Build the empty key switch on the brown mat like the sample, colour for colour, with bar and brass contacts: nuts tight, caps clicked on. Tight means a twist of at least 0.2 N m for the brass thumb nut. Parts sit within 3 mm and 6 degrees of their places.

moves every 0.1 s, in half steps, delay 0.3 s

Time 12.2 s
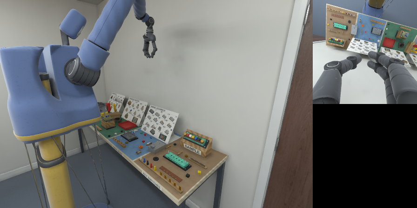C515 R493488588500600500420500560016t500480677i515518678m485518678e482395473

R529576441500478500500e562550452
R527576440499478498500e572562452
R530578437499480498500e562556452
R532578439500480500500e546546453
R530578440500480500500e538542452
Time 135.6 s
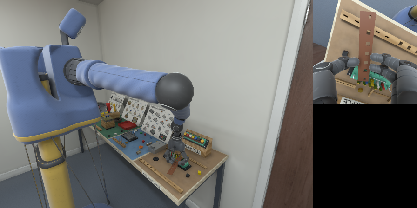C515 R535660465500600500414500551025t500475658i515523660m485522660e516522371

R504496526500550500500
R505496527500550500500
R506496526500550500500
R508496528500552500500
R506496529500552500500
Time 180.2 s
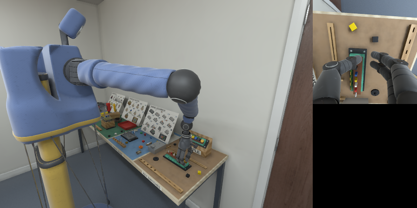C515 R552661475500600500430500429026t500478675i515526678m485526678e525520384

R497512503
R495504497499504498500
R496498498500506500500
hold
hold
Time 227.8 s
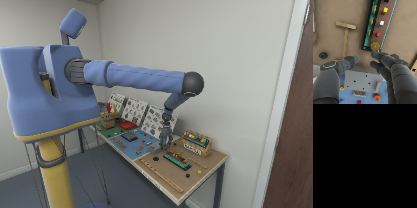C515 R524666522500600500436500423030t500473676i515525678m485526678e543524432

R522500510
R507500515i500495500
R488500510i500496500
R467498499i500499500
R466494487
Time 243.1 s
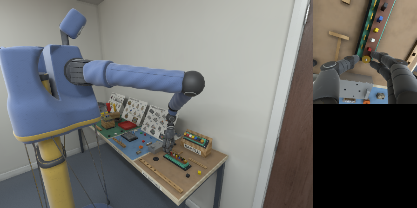C515 R528666512495600492443491418030t500473677i515525678m485526678e542523428

Rt500505500i500495500
Rt500505500i500495500m500495500
Rt500505500i500495500m500495500
Rt500505500i500495500m500499500
Rt500502500i500499500m500501500
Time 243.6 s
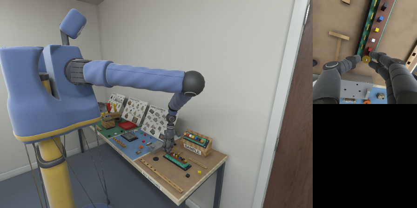C515 R528666513495600492443491418020t500478677i515521678m485521678e542523428

Rt500507497i500494498m500493498
Rt500515493i500488495m500486495
Ri500487495m500486495
R497498500500512500500t500514494m500486495
R497496500500536500500t500514494
R496496498502550499500t500515494i500488496m500486495
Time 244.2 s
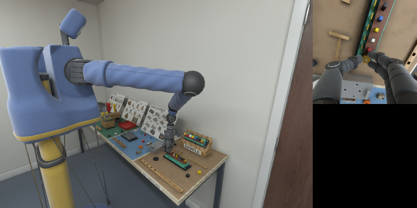C515 R528666513495600492443491418012t500483676i515517678m485519678e542523428

R496498498502554499500t500517493i500487495m500484494e494506481
R496496498500556500500t500519491i500486494m500482493
R494496500500556500500t500521490i500486494m500481493
R494496502500542500500i500488495
R495496504500522500500
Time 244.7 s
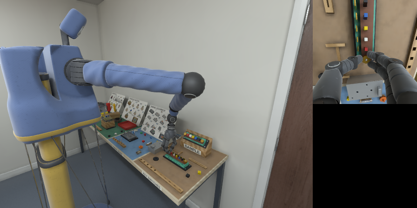C515 R528666512493600495417491445011t500483676i515515677m485519678e542524424

R494496505i500490496m500480492
hold
hold
R494496505500520500500
R494496502500536500500
R494496502502526499500
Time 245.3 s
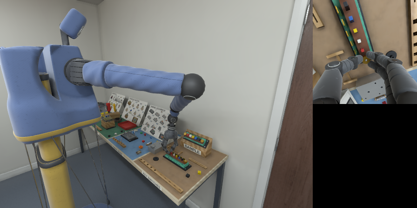C515 R528666511492600497406491467010t500483676i515512677m485519678e541526421

R494496505
hold
R494496505501502502500
hold
Ri500492497
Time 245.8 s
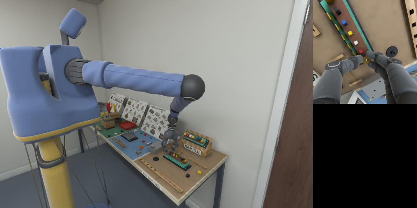C515 R528666511492600498402492483010t500483676i515512676m485519678e540526419

Rt500516493i500494497m500484494
Rt500505498i500498499m500495498
Rt500499500i500501500m500501500
Rt500498500i500502500m500502500
Rt500498500i500503500m500503500
R497498505t500497500i500504500m500504500
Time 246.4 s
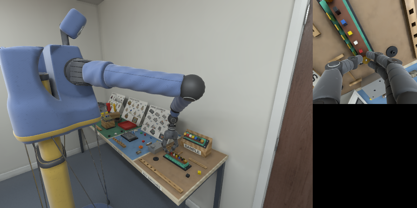C515 R528666511491600499402491484011t500482676i515512677m485519678e540526419

Rt500493500i500511501m500505500
Rt500493500i500513501m500503500
Rt500496500i500513501
Ri500505501
R496498498499494498500t500499501i500499501
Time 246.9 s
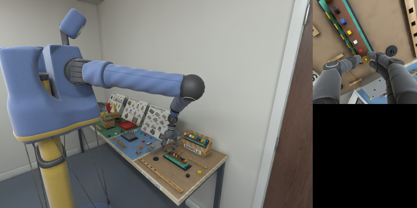C515 R528666512491600499402491484021t500477676i515518677m485524678e540526419

R497498500499466498500i500497500e506492516
R497496503500434500500
R498496504500420500500
R497498503500418500500t500501500e508490528
R497496503500424500500
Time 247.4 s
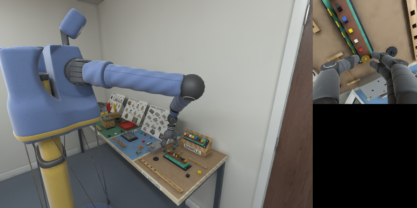C515 R527666512492600497404491473031t500472677i515527678m485525678e540526421

R497496503500434500500
R496498501500462500500
R496496501
hold
hold
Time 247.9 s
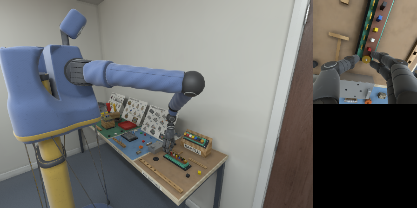C515 R528666513495600493446491416030t500473677i515526678m485525678e542523427

R497498500500502500500
hold
hold
hold
Rt500506499i500495500m500494499
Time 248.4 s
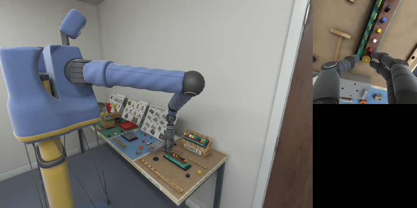C515 R528666513495600493449491414030t500473677i515526678m485525678e542523428

hold
Rt500506500m500494500
Rt500505500i500495500m500501500
Rt500504500i500495500
Rt500505500i500495500
Rt500499500i500495500
Rt500504498i500497499m500497499
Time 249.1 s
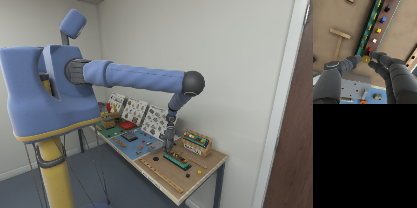C515 R528666512495600493449491414018t500480677i515521678m485521678e542523428

Rt500512494i500491496m500491497
Rt500521491i500485494m500485495
R497498500500512500500t500522490i500483493m500485495
R497496500499532498500
R496496498499546498500e497506487
R496496498500550500500
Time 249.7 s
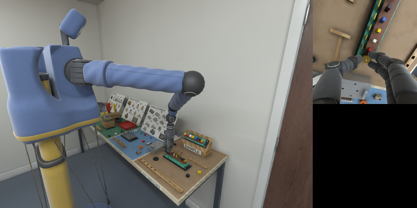C515 R528666513495600493449491414013t500483676i515518678m485519677e542523428

R496496498500550500500i500486495m500486495
R494496500500550500500
R494496500502540499500i500489496m500484494e495502485
hold
R493496504500506500500
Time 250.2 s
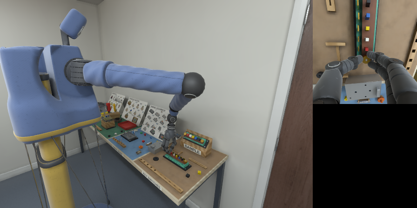C515 R528666512493600494420491441011t500484676i515514677m485520677e542525424

hold
hold
R493496504500518500500
R494496502500532500500
R493496504500524500500i500492496m500483493
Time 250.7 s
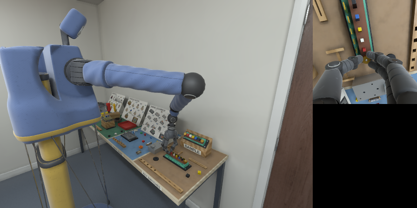C515 R528666512492600496411491456010t500483676i515513677m485520677e541525423

hold
hold
Rt500515493i500496498m500487495
Rt500505498i500499500m500495499
Rt500499500i500501500m500501500
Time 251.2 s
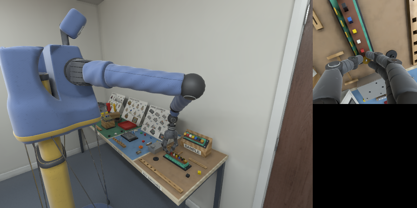C515 R528666511492600497405491470009t500484676i515511676m485520677e541525421

Rt500498500i500502500m500502500
Rt500498500i500504500m500503500
Rt500497500i500505501m500504500
Rt500493500i500514502m500506500
Rt500492500i500515502m500503500
Rt500495500i500514502m500500501
R499498498i500505501m500499500
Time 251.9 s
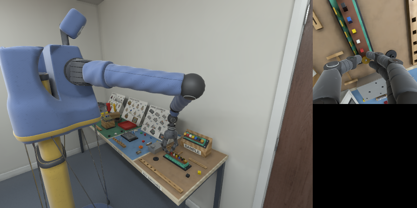C515 R528666511492600497405491470016t500479676i515513675m485523678e541525421

R499498498500494500500i500500501m500499500
R497498500500466500500i500497500
R497496503500434500500
R495496504500422500500e508488525
R495498504500424500500
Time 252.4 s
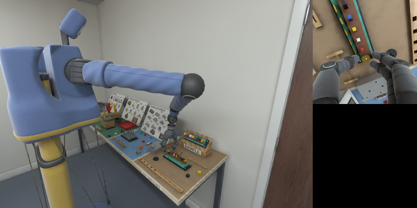C515 R528666512492600496407491465031t500472676i515528678m485526678e541525423

R497496503500444500500
R496496501500468500500
hold
hold
R497498500500502500500
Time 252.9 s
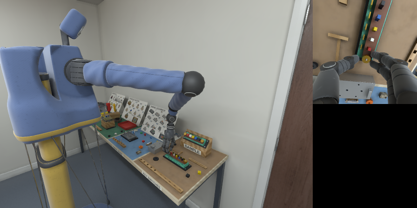C515 R528666513495600492442491419031t500472676i515526678m485526678e542523427

hold
hold
hold
Rt500504500i500495500m500495500
hold
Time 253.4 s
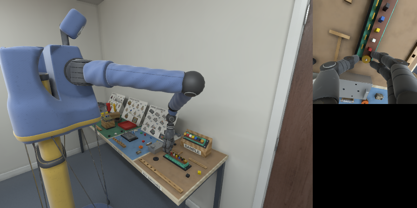C515 R528666513495600492446491416031t500472676i515526678m485526678e542523428

Rt500504500i500495500
Rt500504500i500495500m500495500
Rt500504500i500495500m500495500
Rt500504500i500495500m500495500
Rt500504501i500494500m500501500
Rt500499500i500499499m500499499
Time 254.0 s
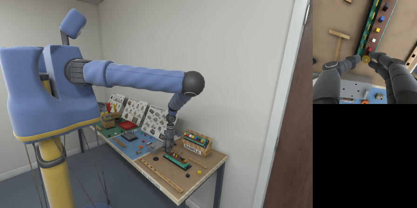C515 R527666512495600492446491416019t500478676i515520678m485520678e542523428

Rt500507497i500493497m500492497
Rt500515493i500487495m500485495
Rt500519492i500484494m500483494
Rt500519491i500483493m500483493
R497496503502508499500
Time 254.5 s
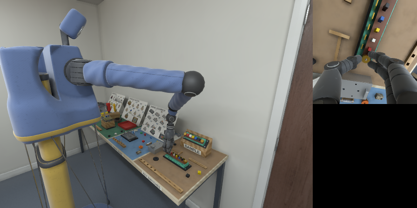C515 R527666512495600492446491416014t500481676i515518678m485518678e542523428

R495496504502520499500m500484494
R492496507500532500500
R491496508500540500500e499504498
R491496511500546500500e499502496
R491496511500550500500
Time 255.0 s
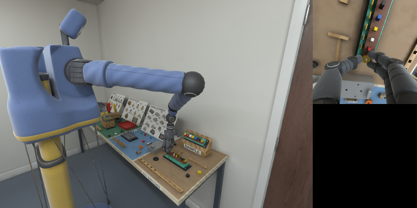C515 R527666513495600493438491422011t500483675i515517678m485516677e542524427

R491496511503540500500
R490496513503520500500
hold
hold
Rt500514494i500489496m500488495
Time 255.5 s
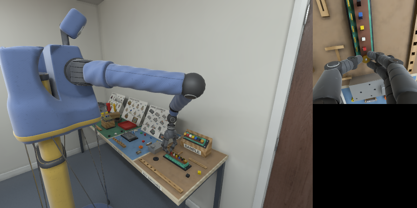C515 R528666512492600495414491450010t500482675i515515677m485516678e542525424

Rt500505499i500496499m500496499
Rt500499500i500501500m500501500
Rt500498500i500499499m500504501
Rt500497500i500498499m500507501
Rt500496499i500499498m500506500
Rt500495500i500502498m500507500
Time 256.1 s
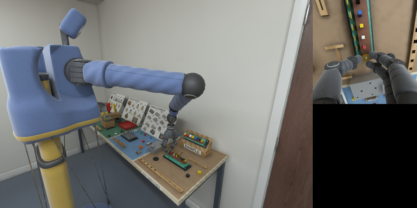C515 R527666513492600495413491451013t500481676i515521679m485514677e542525425

Rt500495501
Ri500501499
Rm500502501
R497492500t500499500m500501500
R497474497t500499500m500501500
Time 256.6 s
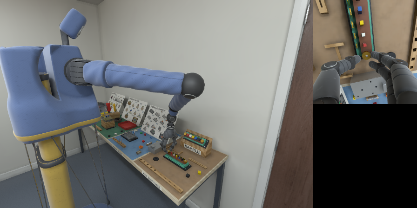C515 R527666514492600496413491451026t500476676i515526678m485523678e542525425

R501460492i500500501
R514464464503502503500
R529476433507502505500
R539488414507502505500e465488398
R540496411507502505500e463486405
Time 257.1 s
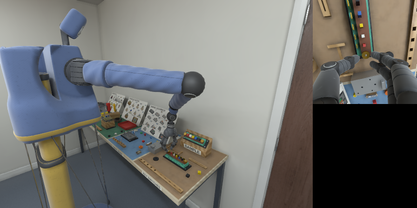C515 R527662513492600496413491451029t500473676i515526677m485525678e541523423

R539498414507504505500e461492412
R541498415507502505500e458496415
R542496414508502503500e457494419
R540496411508502503500e456494424
R538496412507502505500
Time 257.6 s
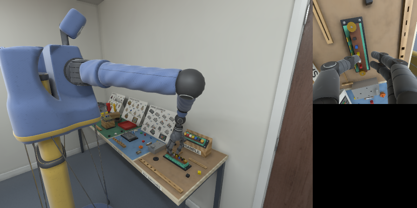C515 R537659492487599502412490453030t500473676i515526678m485525678e532520397

R538502415507504505500
R534516423507504502500
R529530436504502502500
R515538466504500502500
R504536489
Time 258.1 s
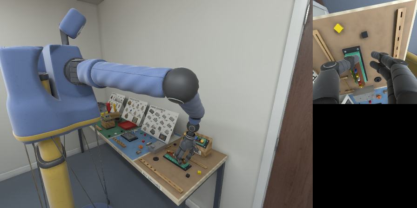C515 R549659468483598510412489454030t500473676i515526678m485525678e520518377

R497520500
hold
R497496500
hold
R497500500
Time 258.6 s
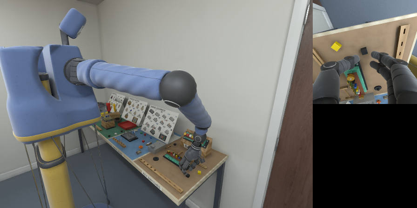C515 R554668459481597513412489454030t500473676i515526678m485525678e518520374

R497512500
R499524498
R499526498
R497518500
R496508498
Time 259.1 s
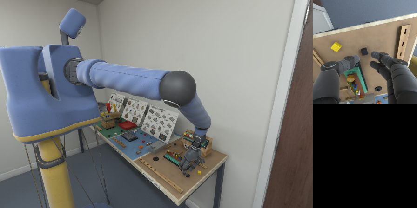C515 R554670459482597513412490454030t500473676i515526678m485525678e519520375

hold
hold
Rt500508500i500491500m500492500
Rt500511500i500488500m500488500
Rt500502500i500499500m500499500
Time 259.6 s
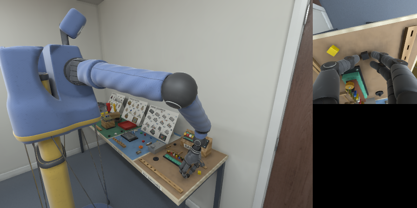C515 R554674458482597513412490454030t500473676i515526678m485525678e520522377

Rt500503499i500496499m500497499
Rt500505498i500495498m500496499
Rt500508498i500493498m500493498
Rm500495499
Rt500504499i500494498
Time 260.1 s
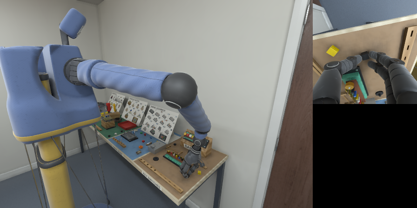C515 R554675458482597513412490454017t500480676i515520678m485519678e520522377

R498486501t500504499i500493498
R498466501
R495442507500504500500
R491422521500506500500e494480487
R488426544498506501500
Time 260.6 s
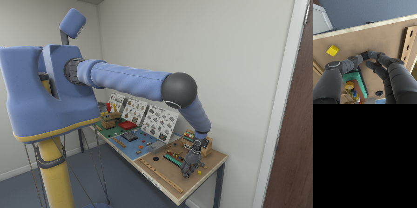C515 R554674459482597513412490454010t500483676i515518678m485513676e519521376

R486444575498508501500
R483470597498508501500
R482490599500508500500
R485502584500506500500
R488508557500504500500
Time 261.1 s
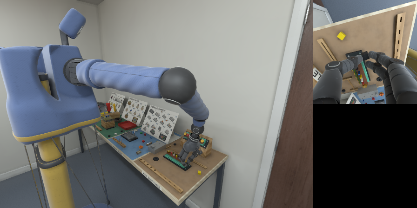C515 R552657468483597514409490459010t500483676i515518678m485513676e519517375

R490506532
R493500511503502500500
hold
hold
R497498503
